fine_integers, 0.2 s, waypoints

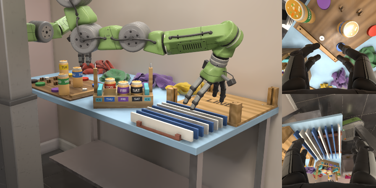R 289 -607 156, 11 33 -94, -95 31 0, 126, tips 18 -74 147, 18 74 147, -18 74 147, -18 -74 147. L 554 210 164, -1 -1 -100, 82 57 -1, 47, tips 18 31 147, 18 -31 146, -18 -32 147, -18 31 146. Base. Camera -864 -1131 532, 79 55 -27, 57 -82 0
28918,-60744,15632,-16655,22976,3012,12610,1842,-7385,14667,1842,7367,14672,-1842,7367,14672,-1842,-7367,14672,55391,21042,16369,-14587,-27806,125,4695,1831,3146,14654,1842,-3148,14635,-1842,-3162,14656,-1842,3123,14612,0,0,0

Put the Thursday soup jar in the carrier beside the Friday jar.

28950,-60714,15639,-16659,22982,3017,12610,1842,-7381,14669,1842,7362,14675,-1842,7362,14675,-1842,-7362,14675,56619,25951,15707,-14720,-27764,-62,4715,1831,3160,14654,1842,-3172,14636,-1842,-3186,14657,-1842,3145,14612,18,-23,-1
